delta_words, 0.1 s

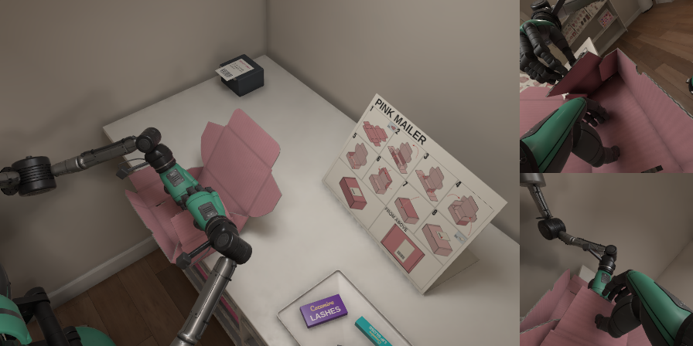R -184 895 671, -29 81 51, -41 -58 70, 35, tips 15 22 124, 21 72 125, 4 72 125, -13 73 122, -28 75 109. L -230 1002 762, 9 99 7, -65 1 76, 51, tips 15 -14 124, 21 -80 125, 4 -80 125, -12 -80 121, -28 -82 110. Base. Camera 1820, -2 75 66, 100 2 0

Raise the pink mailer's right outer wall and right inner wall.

R left 3 down 17 away 10 tipnear 1 open 8t500493501i500501500m500501501r500501500l500501500 L down 18 tipleft 1 open 5t500501500i501492500m500500500r500500500l500500500 B500500500
